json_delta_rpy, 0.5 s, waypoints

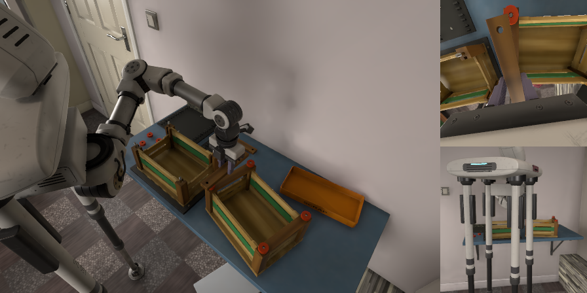R 614 4 213, 0 0 -100, 47 -88 0, 31. Base. Camera 406 -526 873, 24 67 -70, 95 -33 1

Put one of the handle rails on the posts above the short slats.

{"arm": {"position": {"x": -69.2, "y": 90.0, "z": -12.6}, "rotation": {"roll": -0.3, "pitch": 0.1, "yaw": 1.7}, "grip": 0.00}, "base": {"forward": -0.2, "left": -0.1, "turn_left": 0.0}}
